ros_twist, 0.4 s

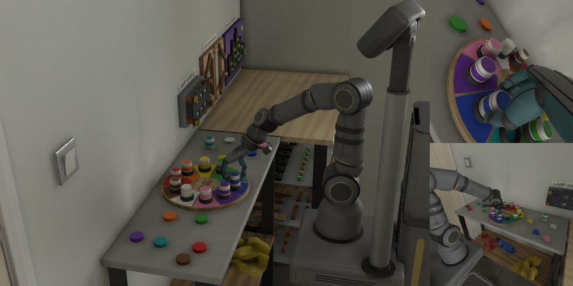R 396 -81 49, -1 0 -100, 94 33 -1, 29, tips 13 18 104, 18 60 105, 3 59 105. Base. Camera -4 1459 952, 26 -86 -44, -96 -27 -4

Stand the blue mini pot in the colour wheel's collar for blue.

twist: {linear: {x: -0.001, y: -0.001, z: -0.010}, angular: {x: -0.02, y: -0.02, z: 0.00}}
gripper: {position: 0.016}
thumb: {thumb_x: -0.005, thumb_y: -0.060, thumb_z: 0.017}
index: {index_x: 0.003, index_y: 0.043, index_z: 0.012}
middle: {middle_x: -0.003, middle_y: 0.022, middle_z: 0.006}
cmd_vel: {linear: {x: 0.000, y: 0.000}, angular: {z: 0.000}}
